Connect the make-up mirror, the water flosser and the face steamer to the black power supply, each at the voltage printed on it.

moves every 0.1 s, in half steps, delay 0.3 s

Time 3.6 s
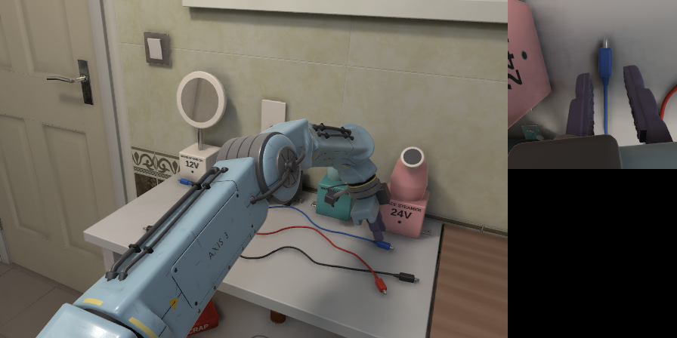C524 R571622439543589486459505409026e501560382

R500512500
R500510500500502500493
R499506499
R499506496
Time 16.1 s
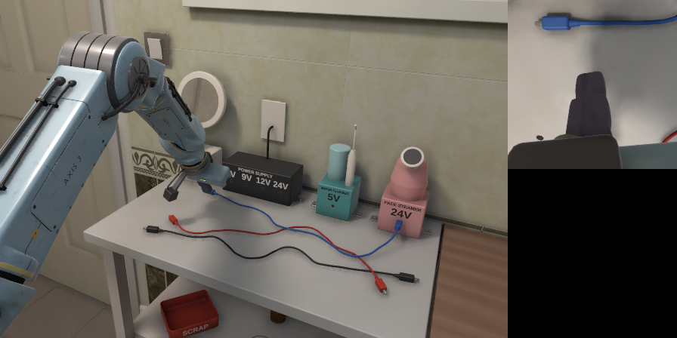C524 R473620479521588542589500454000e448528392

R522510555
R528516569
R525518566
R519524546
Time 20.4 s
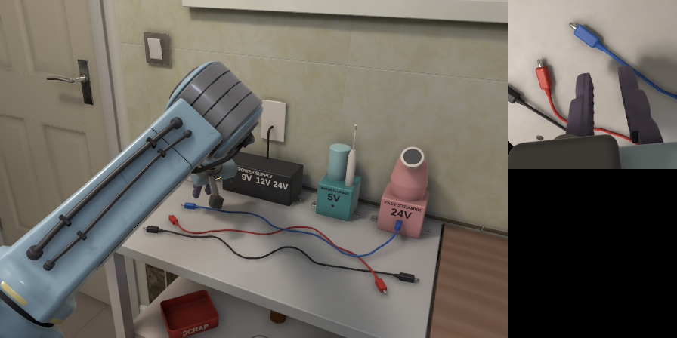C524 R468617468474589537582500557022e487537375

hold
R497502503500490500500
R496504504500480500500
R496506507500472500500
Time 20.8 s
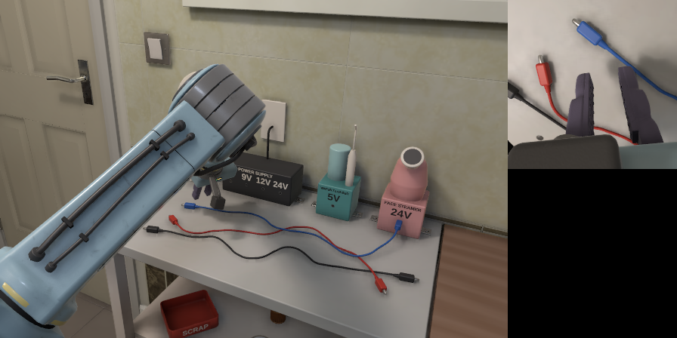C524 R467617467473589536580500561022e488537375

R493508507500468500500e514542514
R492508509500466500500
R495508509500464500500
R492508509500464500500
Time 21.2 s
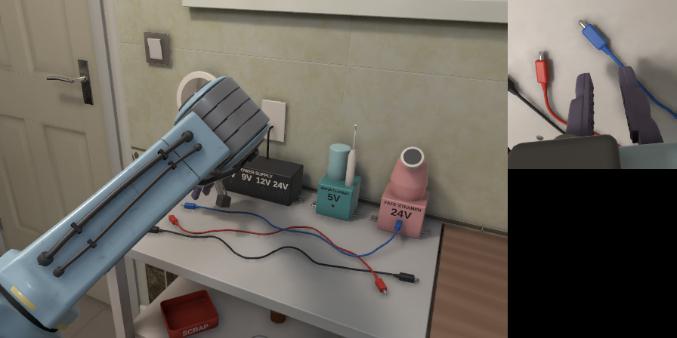C524 R467618468468589532571500571022e489541377

R492510509499464501500
R492510509500464500500
R492512509501466501500
R492514509500470500500
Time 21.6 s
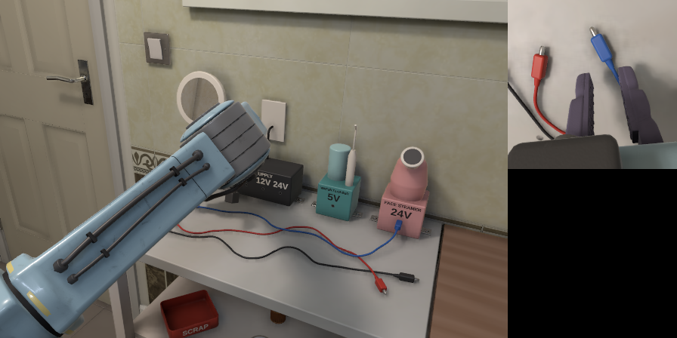C524 R465620470461589523550500587022e490550381

R493516507500476500500
R490522504500486500500
R492528503
R493526502
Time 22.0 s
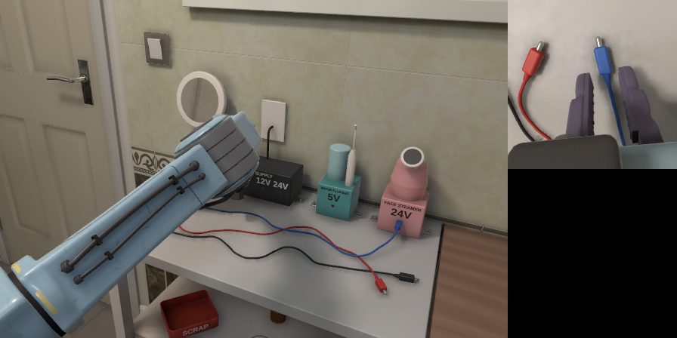C524 R463623472456589511524500597022e486557387

R497518500
R500512500
R500510500
hold
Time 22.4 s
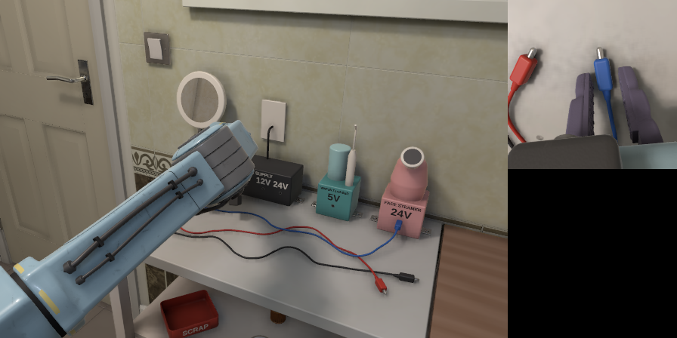C524 R461628473455589509520500598022e484561389

hold
R500504500500500500478
hold
hold
hold
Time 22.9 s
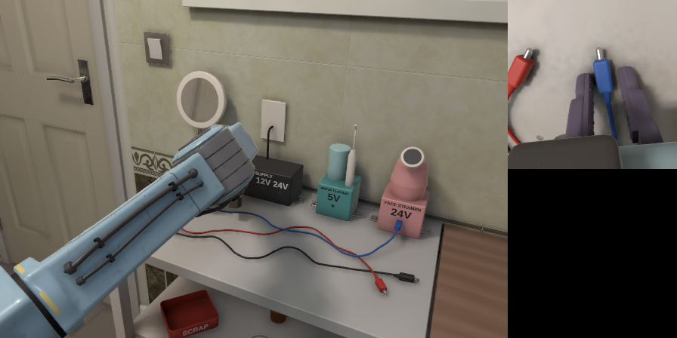C524 R461629473455589509520500598022e485562390

hold
hold
hold
hold
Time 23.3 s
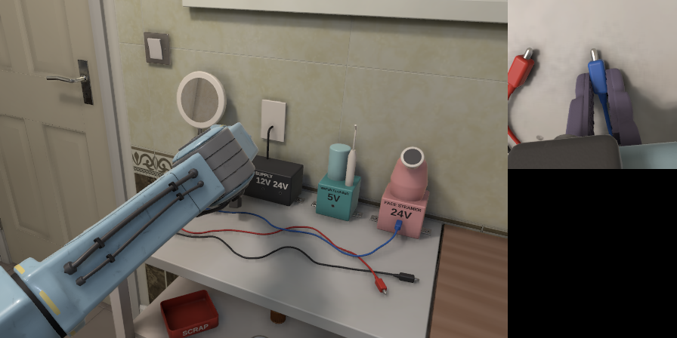C524 R461629473455589509520500598012e485562390

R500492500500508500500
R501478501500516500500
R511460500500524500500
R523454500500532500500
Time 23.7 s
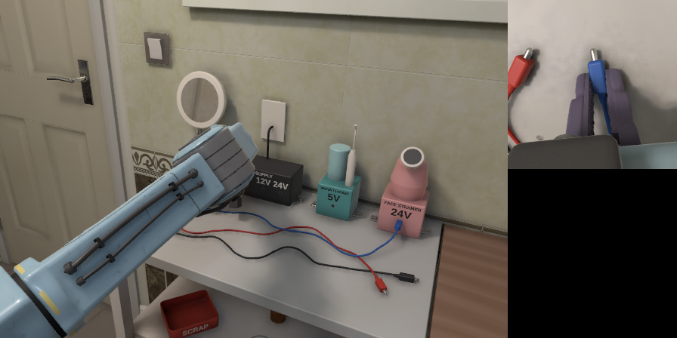C524 R461629473456589509520500598012e485562390

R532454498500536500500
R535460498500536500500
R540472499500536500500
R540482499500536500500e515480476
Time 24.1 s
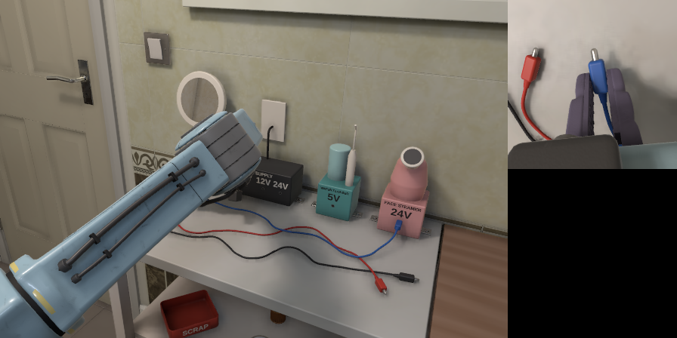C524 R464622473458589517537500593013e487555386

R542490499500536500500
R541496501500536500500
R541500501500536500500
R542502499500536500500
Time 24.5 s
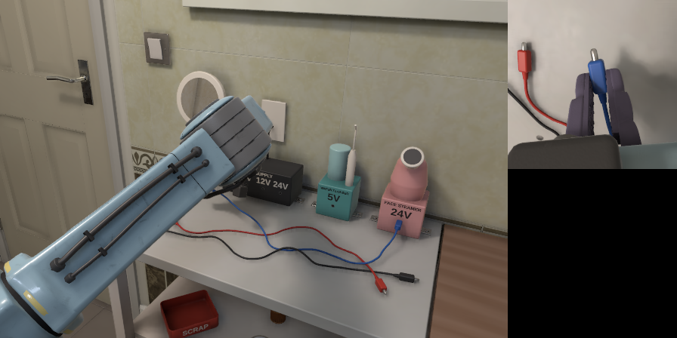C524 R472616472464589528561500579012e490548380

R542500499500536500500
R542502499500536500500
R542502499500536500500
R544502501500536500500
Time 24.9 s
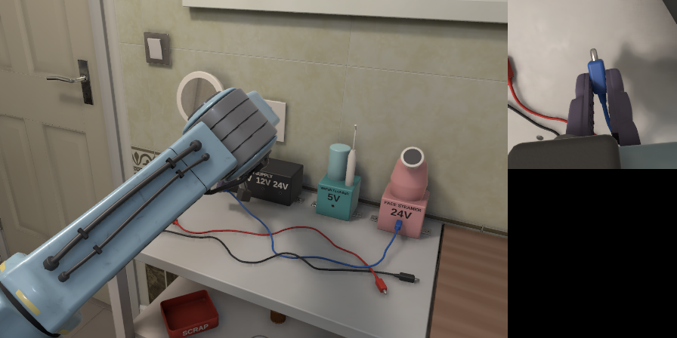C524 R483615472474589538582500557012e491544376

R544502501499536499500
R542502499499536499500
R541502501501536499500
R538504501500536500500
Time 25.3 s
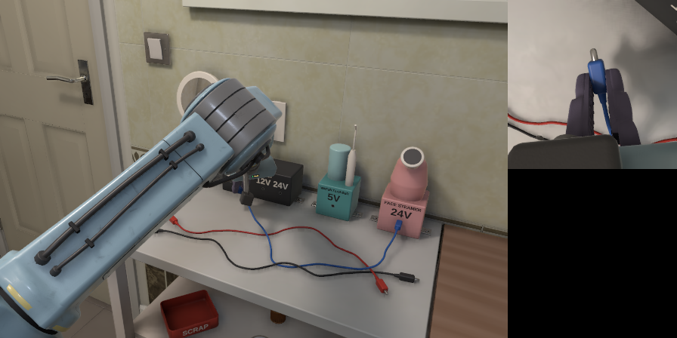C524 R492616472485589543595500532012e491541375

R533502501500530500500
R528502502500524500500
R517502503500514500500
hold
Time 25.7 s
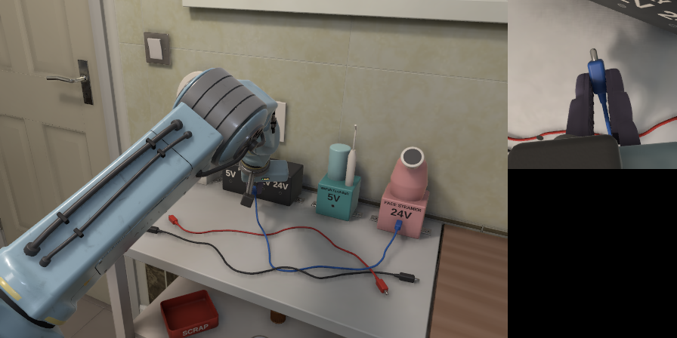C524 R501616472497589545600500505012e488538375

hold
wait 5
R506500500500510500500
R513500501500520500500
R517500503499526499500
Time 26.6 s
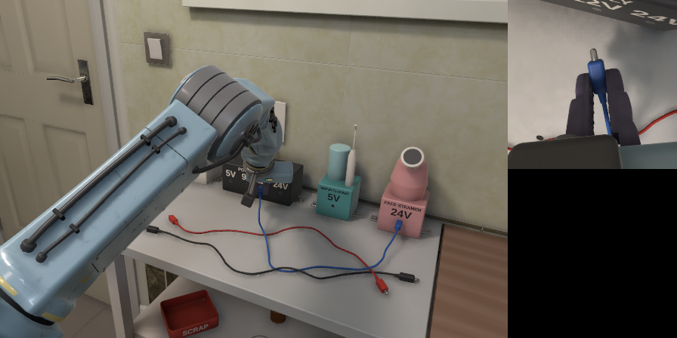C524 R504616472501589546600500497012e487538376

R518502504499532499500
R518504504500534500500
R520510505500534500500
R520518505500528500500
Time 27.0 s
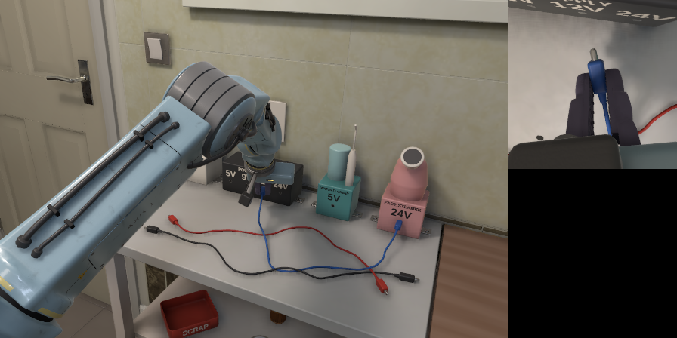C524 R506617472507589545599500484012e484537378

R519526507500522500500
R519520507500514500500
R513512510
R507506504
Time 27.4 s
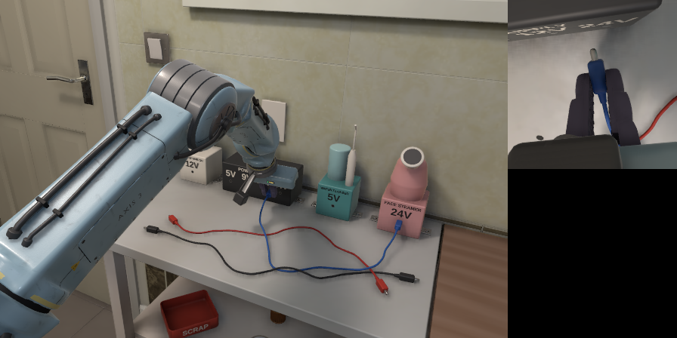C524 R510619474518589542592500461012e478537383

hold
hold
hold
R501500501
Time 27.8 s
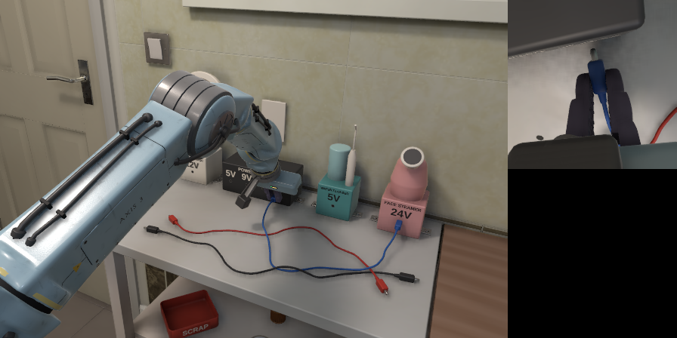C524 R513622475520589541589500455012e478541385

R503500506
R504500507
R504500507
R506500508
R504500510501500499500
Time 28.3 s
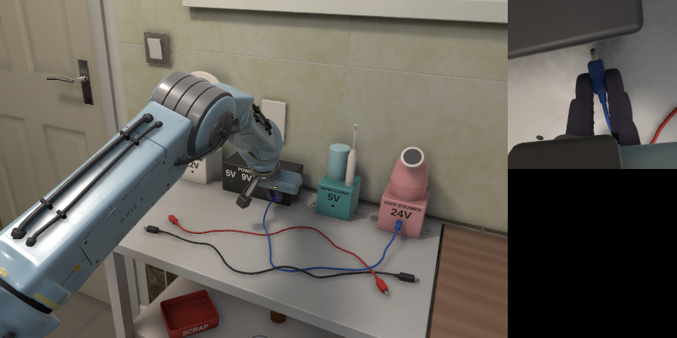C524 R514622475520589541589500455012e478541386

R504500513
R507500515
R509500517
R509498520506498497500
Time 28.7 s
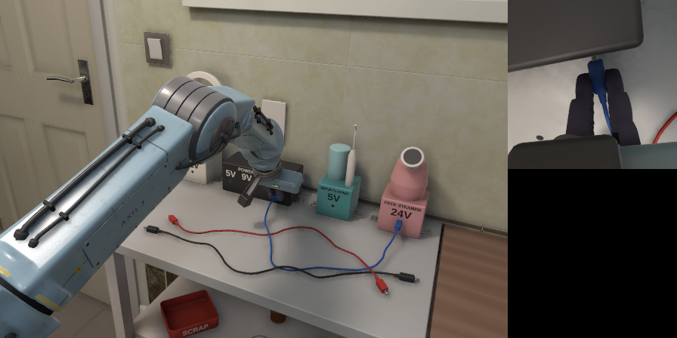C524 R514622476520589540589500455012e478543386

R510500524
R512498525
R512498525
R512500525507498496500
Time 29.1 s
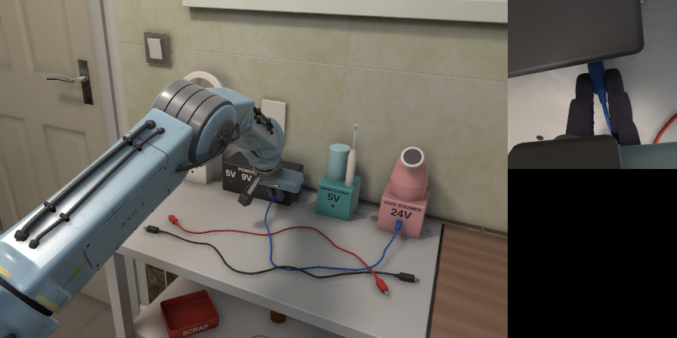C524 R515622477520590540589500455012e478544387

hold
hold
hold
R503498508504498499500
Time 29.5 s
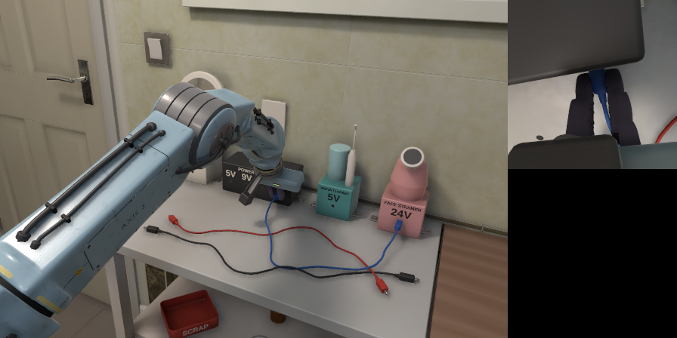C524 R515622478520590540589500454012e478545388

R500498500501498499500
R499498499
hold
hold
